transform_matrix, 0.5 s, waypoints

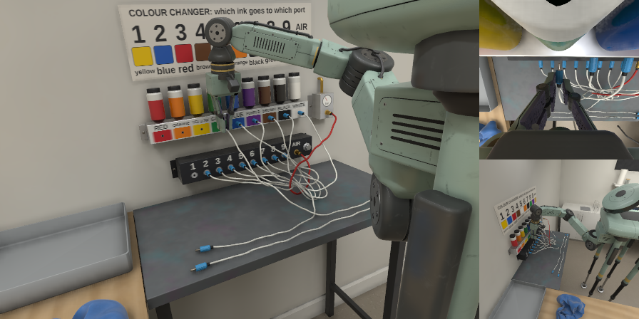R 753 92 243, 15 0 -99, 0 -100 0, 12. Base. Camera -10 360 416, 88 -35 -33, -40 -91 -8
matrix: 0.988 0.003 0.154 0.753 0.003 -1.000 0.002 0.092 0.154 -0.001 -0.988 0.243; gripper: 0.012
base: 0.000 0.000 0.000

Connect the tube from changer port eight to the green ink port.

matrix: 0.988 0.004 0.154 0.764 0.004 -1.000 0.002 0.093 0.154 -0.001 -0.988 0.243; gripper: 0.000
